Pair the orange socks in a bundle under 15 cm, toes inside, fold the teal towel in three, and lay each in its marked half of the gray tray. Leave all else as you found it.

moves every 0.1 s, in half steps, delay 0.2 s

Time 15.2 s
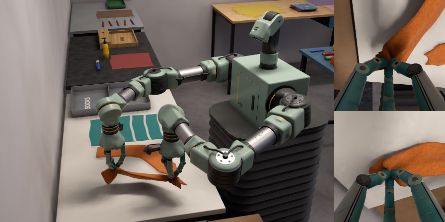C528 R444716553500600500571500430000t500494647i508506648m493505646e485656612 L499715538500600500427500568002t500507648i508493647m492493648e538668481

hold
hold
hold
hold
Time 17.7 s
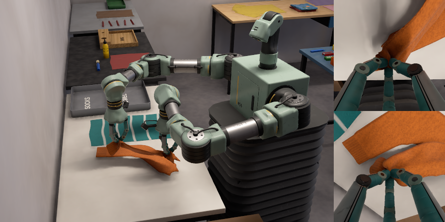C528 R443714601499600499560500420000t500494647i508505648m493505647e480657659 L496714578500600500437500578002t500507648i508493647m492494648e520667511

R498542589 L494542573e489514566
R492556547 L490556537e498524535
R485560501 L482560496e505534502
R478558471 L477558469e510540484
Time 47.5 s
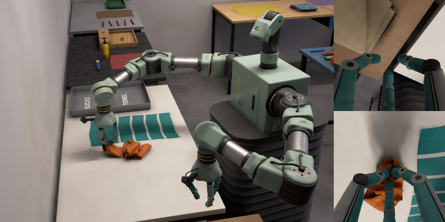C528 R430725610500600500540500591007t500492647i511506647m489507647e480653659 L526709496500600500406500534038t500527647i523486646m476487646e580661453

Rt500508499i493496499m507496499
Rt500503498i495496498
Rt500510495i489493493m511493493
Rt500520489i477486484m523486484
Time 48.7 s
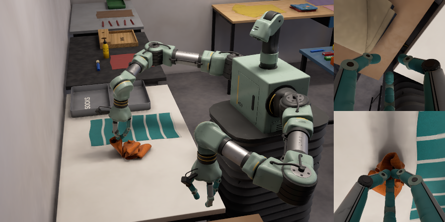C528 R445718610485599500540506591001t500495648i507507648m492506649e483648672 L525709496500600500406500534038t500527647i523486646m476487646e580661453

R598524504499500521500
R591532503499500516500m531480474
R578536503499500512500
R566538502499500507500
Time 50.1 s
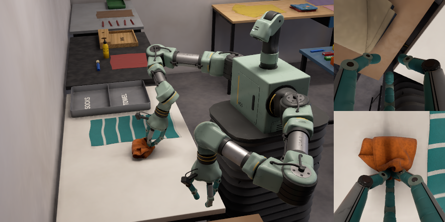C528 R476729611466594499538515591001t500495648i507507648m492506649e485654678 L525709496500600500406500534038t500527647i523486646m476487646e580661454

Rt500522485i473482478m527483478 Lt500510500i508495500m492495500
R505496502499500498500t500506493i489492490m511492490 Lt500515500i513493500m487492500
R513490503499500494500t500488498i507502497m494502497
R521480502500500487500t500483499i512506498m488506498 Lm493496500
R530464502501500479500t500482500i514507500m487507499
R538452499501498470500t500489500i510505501m490505501 L501498502498502501500
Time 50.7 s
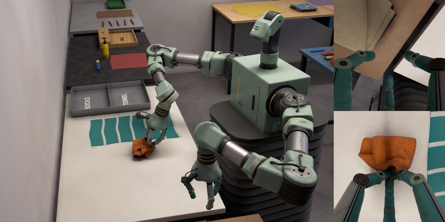C528 R477728611468595499538514591006t500489646i509506645m490506646e485654678 L525709496500600500406500534065t500541647i535480646m465480647e580661454

R537444485501492468500t500497500i504502501m496502501 L497498499498514501500
R534446469504482469500 L493498499500526500500
R525456440503468476500t500502500m501500500 L487498496500542500500
R522470415503456485500t500501500 L481498494500552500500
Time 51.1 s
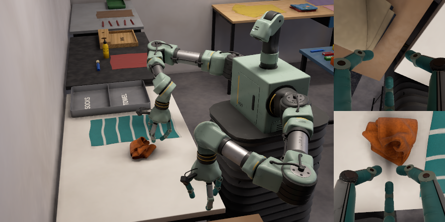C528 R484720610484599499537507592032t500475646i521512646m479512646e486650679 L525709496500600500408500538067t500542647i536479646m464479647e580661454

R517478397502446490500 L478496493500558500500
R516482391503442492500 L481496494500558500500
R514482392504442494500 L481496494500558500500
R515482393502444495500 L482498496500558500500
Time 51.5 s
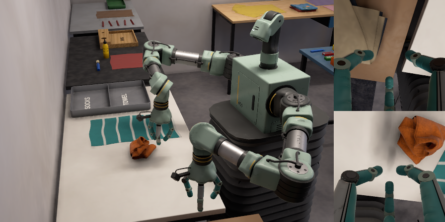C528 R488715592496600499506501600031t500477646i520512647m480512646e481644661 L521709494500600500427500569067t500542647i536479646m464479647e578659454

R513484408502452495500 L482498496500558500500
R510486427500462496500 L482496496500556500500
R506492459501476497500 L485496497498546501500
R504494482499488498500 L488496499498532501500
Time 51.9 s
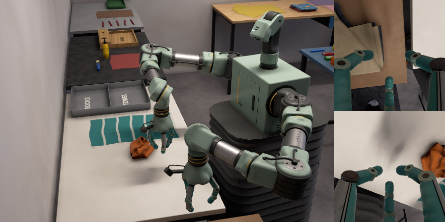C528 R490713576499600500478500598031t500477646i520512647m480512646e480642646 L518709493500600500452500588067t500542647i536479646m464479647e576657455

L495498503500518500500
R501498502 L499496503
hold
hold
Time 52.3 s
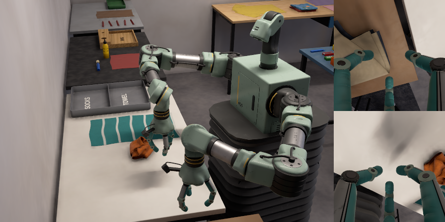C528 R490712572500600500470500595031t500477646i520512647m480512646e480641640 L516709493500600500470500595067t500542647i536479646m464479647e575656455

hold
hold
B500496500
B499490499
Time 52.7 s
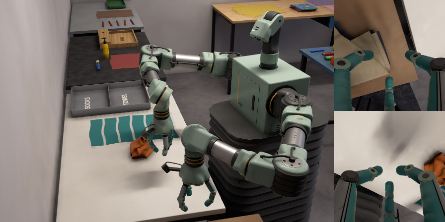C528 R490712572500600500470500595031t500477646i520512647m480512646e480641640 L516709492500600500470500596067t500542647i536479646m464479647e575655455

B499482498
B498475496
B498468495
B497461495
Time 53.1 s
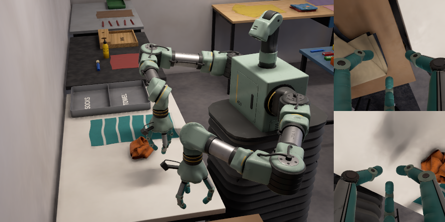C528 R489712577500600500471500596031t500477646i520512647m480512646e479641645 L514709497500600500471500596067t500542647i536479646m464479647e573655459

B497455495
B496449494
B496444492
B495440492
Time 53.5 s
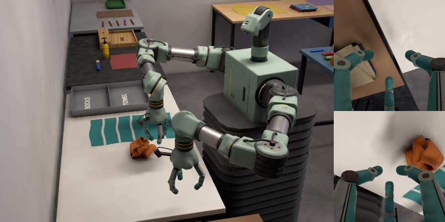C528 R484712596500600500472500596031t500477646i520512647m480512646e476641662 L508709516500600500472500596067t500542647i536479646m464479647e567655475

B495436492
B495432491
B495430490
B494428490
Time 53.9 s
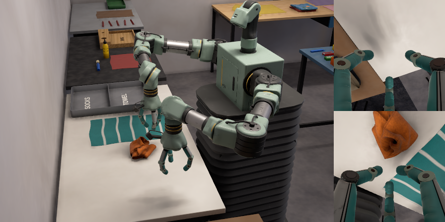C528 R478712624500600500474500597031t500477646i520512647m480512646e471641690 L500709544500600500474500597067t500542647i536479646m464479647e558655500

B494427491
B494427491
B494428491
B494429491
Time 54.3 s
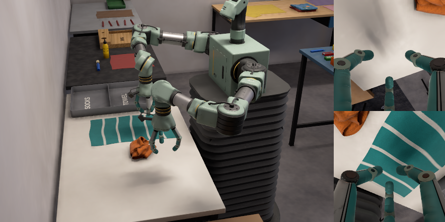C528 R471712658500600500477500597031t500477646i520512647m480512646e466641723 L491709577500600500477500597067t500542647i536479646m464479647e548655531

B495431491
B495434491
B495438491
B496442492
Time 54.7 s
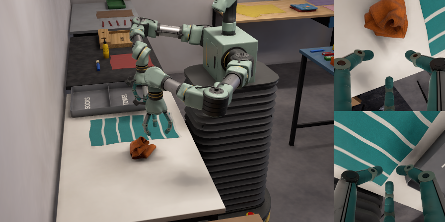C528 R466712691500600500480500598031t500477646i520512647m480512646e463641756 L483709609500600500480500598067t500542647i536479646m464479647e539656562

B496447493
B497453494
B497459495
B497465496
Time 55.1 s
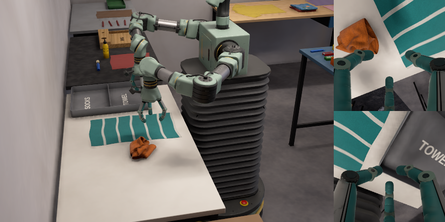C528 R461712720500600500482500598031t500477646i520512647m480512646e460641789 L477709639500600500482500598067t500542647i536479646m464479647e531656593

B498472496
B499479497
B499486498
hold
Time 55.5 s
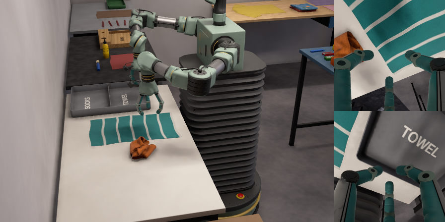C528 R460712733500600500483500599031t500477646i520512647m480512646e459641801 L475709651500600500483500599067t500542647i536479646m464479647e528655604

hold
hold
hold
hold
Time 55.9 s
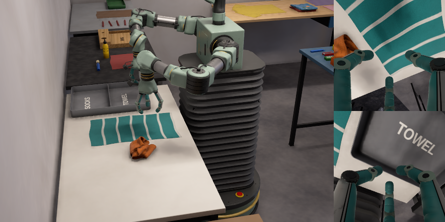C528 R460712735500600500484500599031t500477646i520512647m480512646e459641805 L474709653500600500484500599067t500542647i536479646m464479647e527655608

hold
hold
hold
hold
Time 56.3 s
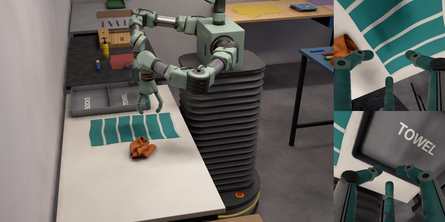C528 R460712735500600500484500599031t500477646i520512647m480512646e459641805 L474709653500600500484500599067t500542647i536479646m464479647e527656608

R505502484t500497500i502501500m497502500 L503504496
R509508464t500488500i510506500m490506500 L504510494
R516516431t500482500i516509500m484509500 L505522484
R521522406 L508532476
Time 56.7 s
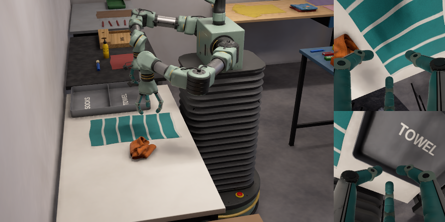C528 R460713733500600500484500599037t500473646i523513647m477513646e459642802 L474710653500600500484500599067t500542647i536479646m464479647e528656608

R527528385 L510538470
R527530381 L510540470
R527532385 L508542471
R524534398 L508542476
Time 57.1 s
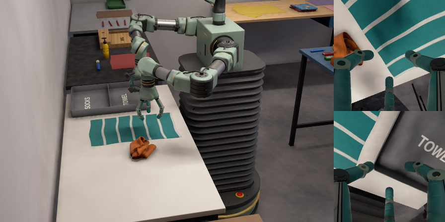C528 R463717716500600500484500599067t500459646i536521647m465521646e458644788 L475715648500600500484500599067t500542647i536479646m464479647e531658606

R520540416 L508546480
R515544436 L506546486
R510538459 L503540492
R508528476 L503528496
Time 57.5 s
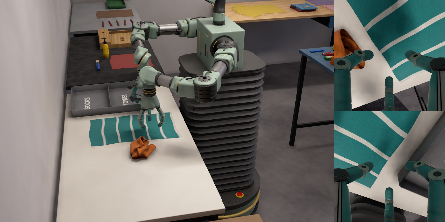C528 R467724698500600501484499599068t500458646i536521647m464521646e462650768 L476724643500600500484500599067t500542647i536479646m464479647e534662605

R503514489 L502514499
hold
hold
hold
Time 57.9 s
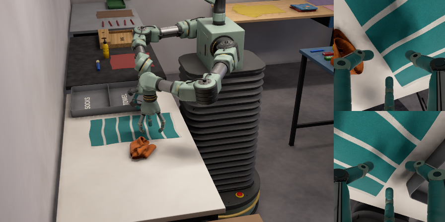C528 R468729693500600500484500599068t500458646i536521647m464521646e464654762 L476729642500600500484500599067t500542647i536479646m464479647e535665605

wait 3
R502498504
hold
hold
R502506504t500505500i496498500m504498500 L502504504t500495500i496502500m504503500
R502516504 L502514504
R502526504i496498500m504498500 L502526504t500495500i496502500m504502500
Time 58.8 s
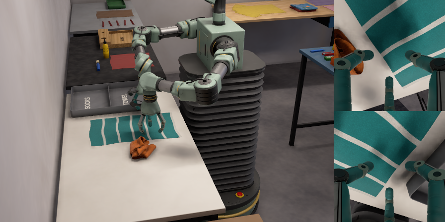C528 R468729693500600500484500599068t500458646i536521647m464521646e464655762 L476729642500600500484500599067t500542647i536479646m464479647e536665605

R502532504t500504500i495497500m504498500 L502534504t500495500i496502500m505502500
R504534503t500504500m504497500 L502534504t500495500i496502500m505502500
R503532501t500504500i495497500m504497500 L500530504t500495500i496502500m504503500
R504520498t500504500i495497500m504497500 L501520506t500495500i496502500m504503500
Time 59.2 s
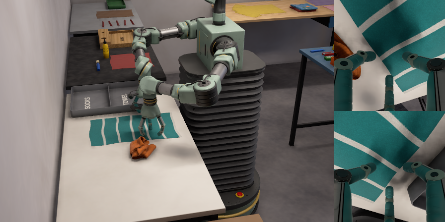C528 R468735693500600500484500599057t500464646i531518647m468519646e464658762 L476735642500600500484500599056t500535647i532482646m469482647e535667605

R503508496t500504500m504498500 L500508509t500495500i496502500m504503500
R504502495t500504500i496497500m504498500 L501500511t500495500i496502500m504502500
R504502494t500504500i496497500m504498500 L501500511t500495500i496503500m504502500
R504502494t500504500i496498500m504498500 L500500509t500495500i496503500m504502500
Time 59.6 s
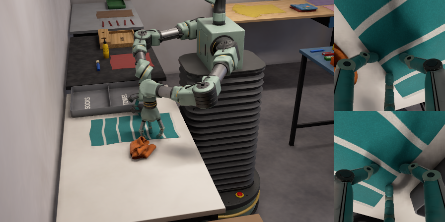C528 R468738693500600500484500599046t500469646i526515646m473515646e464660761 L476738643500600500483500599044t500529647i527484646m474485646e535669606

R504502494t500504500i497498500m503498500 L500500509t500495500i496503500m504502500
R504502494t500504500i497498500m503498500 L500500509t500495500i496502500m504502500
R504502494t500504501i497498501m503498501 L501500511t500495500i496502500m504502500
R504500494t500504501i497498501m503498501 L501500511t500495500i496502500m503503500
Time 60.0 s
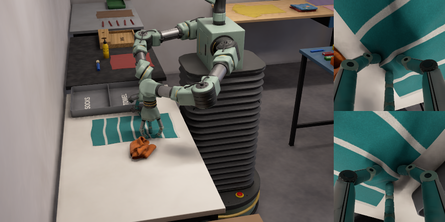C528 R468738691500600500484500599036t500475646i522513646m477513646e465661760 L476738645500600500484500599034t500523647i523487646m478487646e534669606

R504502494t500504501i497498501m503498501 L501500511t500495500i497502500m503503500
R504502494t500505500i497497500m504497500 L500500509t500495500i497502500m503503500
R504502494t500505500i496497500m504497500 L500500509t500495500i497502500m503502500
R504502494t500505500i496497500m504497500 L500500509t500495500i497502500m503502500
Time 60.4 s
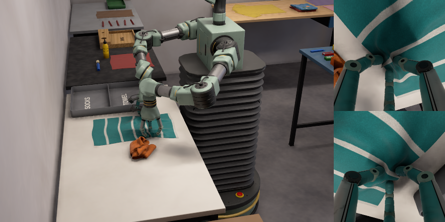C528 R469738690500600500484500599026t500480647i518511646m481511647e466661758 L476738646500600500484500599023t500517646i519489646m482490646e533669607

R504500494t500505500m504498500 L500496509t500496500i497502500m503502500
R503488496t500505500i497497500m504498500 L502484508t500496500i497502500m503502500
R504470498t500505500i497497500m504498500 L503466505t500495500i497502500m503502500
R504438503t500505500i496497500m504497500 L503438501i497502500m504502500
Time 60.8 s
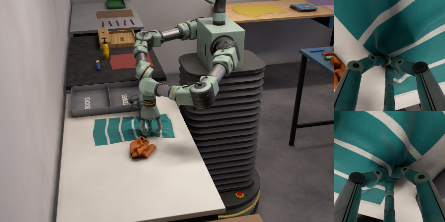C528 R469738688500600500484500599015t500487646i514509646m486508646e466661757 L475738648500600500484500599014t500511646i515491646m485492646e532670607

R503414505t500505500i496498500m504497500 L504414498t500495500i497502500
R501410506t500505500i496498500m504497500 L504412498t500495500i496502500m504502500
R501426506t500506500i495497500m504497500e499460507 L502426499t500494499i496502500m504503500
R502454504t500507499i495497499m505497499 L502454499t500494499i496502500m504503500
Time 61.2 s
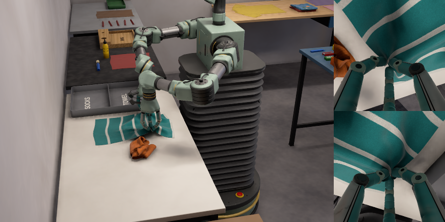C528 R469727688500600500484500599007t500491647i511506647m490506647e466655757 L476727647500600500484500599007t500507647i512493646m489493647e532665606

R502478504t500506499i493496499m506496499 Li496503500m506504499
Rt500503498i492496498m507495498 Lt500495499i496503500m507504499
Rt500510495i490494494m509493494 Li495504500m507504499
Rt500519489i479488486m520487486 Li494504499m507504498
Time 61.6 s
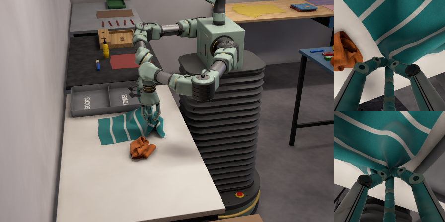C528 R469720689500600500484500599004t500492649i510505649m491506649e466649758 L476720647500600500484500599001t500504648i509494647m491495648e533660606

Rt500527483i470484476m529483476 Li493505499m508505498
Rt500528482i469482474m531481474 Lt500500498i497503498m505503497
Li497503498
Ri469482475m530481475 Lm504502497
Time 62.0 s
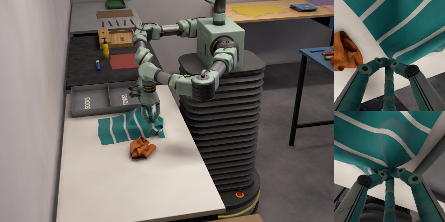C528 R469720689500600500484500599003t500493648i509505648m491506648e466649758 L476720647500600500484500599000t500505649i507495649m492495650e533660606

Lt500491495i488506493m512506493
Lt500489494i486508491m515508491
Lt500493497i491504495m509505495
Lt500495498i494503497m507503497
Lt500496498i495503497m506503497
Lt500496498m506502497
Lt500497498i495502498
Li495502497
Lt500496497
Li494503496m506503496
Lm507503496
R501494502 L501494502t500495498
R499478503 L499478503i494503497
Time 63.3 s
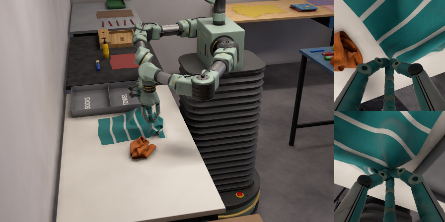C528 R469720689500600500484500599003t500494648i509505648m491507648e466649758 L476720647500600500484500599000t500507647i507496647m493496648e533660606

R496454502 L496456502
R493418504 L493424499t500496498
R491388505 L492396497
R489368505 L490378498
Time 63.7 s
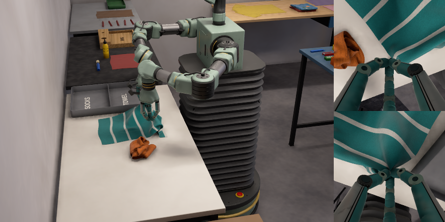C528 R468715689500600500484500599003t500494648i509505648m491507648e466647758 L475715647500600500484500599000t500506647i507496647m493496648e532659606

R491360505 L491370500
R494358505 L495366503i494503497
R496358506 L497362504
R498360510 L500362509m506502497
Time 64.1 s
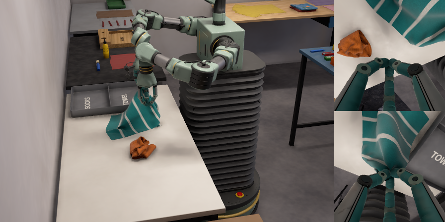C528 R466692689500600500484500599003t500494648i509505648m491507648e468632760 L473694646500600500484500599000t500506647i507496647m493496648e531649607

R500366518 L500366518
R497382542 L497380542
R494402571e506448555 L493400569t500497498
R487432601 L487432601
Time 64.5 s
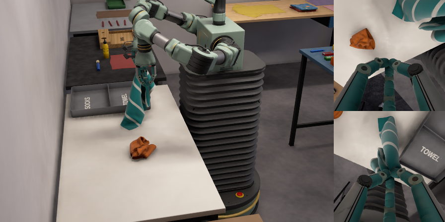C528 R466668691500600500484500599003t500494648i509505648m492507648e474616760 L473670648500600500484500599000t500506647i507496647m493496648e529634610

R482460624500498500500 L484460623i494502497
R481484633 L482482635500498500500t500497498e415496566
R481494638 L483494639
R483498637 L485500638
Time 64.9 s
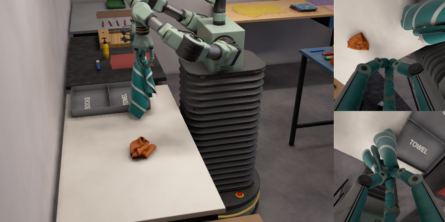C528 R463657709500600500483500599003t500494648i509505648m492507648e473608775 L470659665500600500484500599000t500507647i507496647m493496648e520624619

R483500639 L485500638
R483500639502498499500 L486500640
R483500639 L484500641501498502500
R483502637 L485502638e429508608
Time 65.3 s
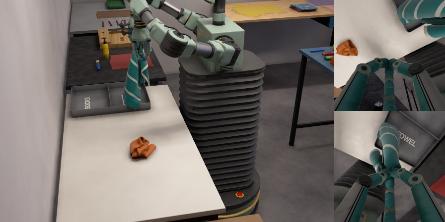C528 R459657733500600500483500598003t500494648i509505648m492507648e471608799 L467659690500600500483500598000t500507647i507496647m493496648e504624633

R484506632500498500500 L486506631t500497498e438512606
R487516615 L488516616e446518597
R490524595 L488524596
R494526568 L493526569
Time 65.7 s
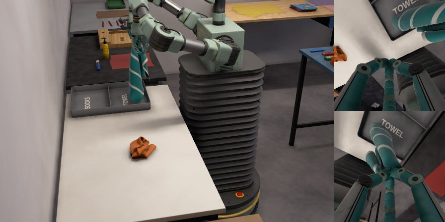C528 R455658758500600499481501598002t500494648i509505648m492507648e474609822 L464660714500600500482500598000t500507646i507496647m493496648e492624652

R496520545 L497522542
R499510521 L501512520
hold
hold
